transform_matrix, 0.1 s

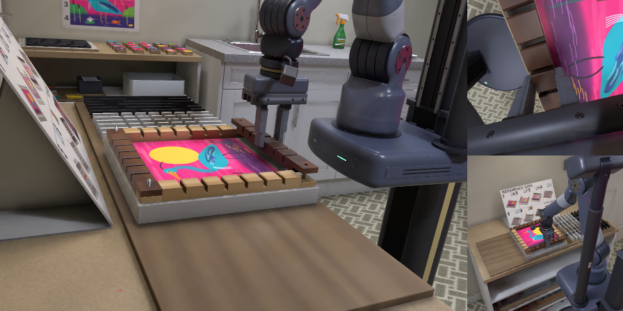R 378 130 79, 0 0 -100, 100 6 0, 29. Base. Camera 740 858 329, -35 -87 -34, -94 34 9
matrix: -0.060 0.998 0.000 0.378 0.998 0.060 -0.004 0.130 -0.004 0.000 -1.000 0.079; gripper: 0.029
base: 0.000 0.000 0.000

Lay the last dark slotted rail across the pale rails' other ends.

matrix: -0.059 0.998 0.000 0.377 0.998 0.059 -0.003 0.130 -0.003 0.000 -1.000 0.078; gripper: 0.000
